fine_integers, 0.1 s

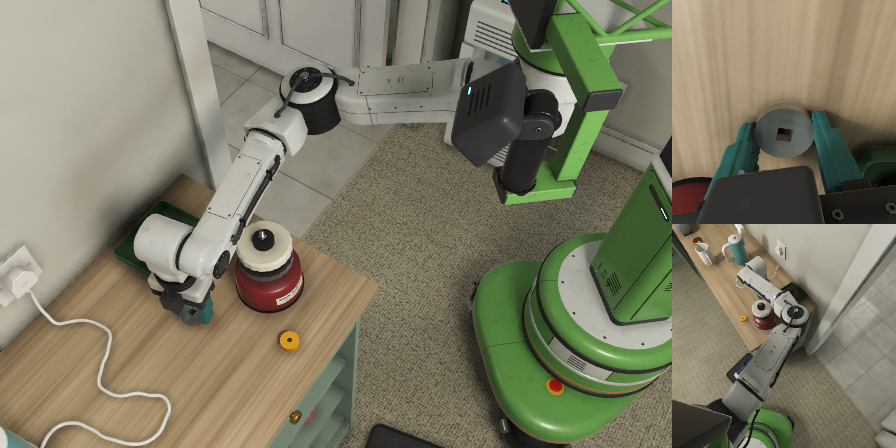R 933 119 16, 0 0 -100, 89 -45 0, 49. Base. Camera 748 694 1080, -8 -56 -82, -99 14 0
93287,11851,1569,26737,16493,-61,4857,0,0,0

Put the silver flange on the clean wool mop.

93311,11852,2622,26740,16494,-44,3873,2,0,0
